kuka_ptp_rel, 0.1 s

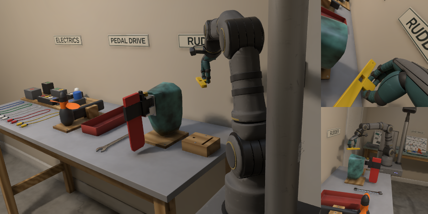R joints 42 8 -7 89 3 46 -3, 394 -357 239, 0 0 -100, 68 -74 0, 17, tips 13 23 104, 20 52 105, 5 52 105. Torso joints 457. Base. Camera -213 623 522, 62 -72 -31, -77 -63 -9

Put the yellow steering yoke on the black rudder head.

PTP_REL {A1 -0.95, A2 0.81, A3 1.34, A4 -1.68, A5 1.37, A6 1.27, A7 -2.38}
GRIP(2.2)
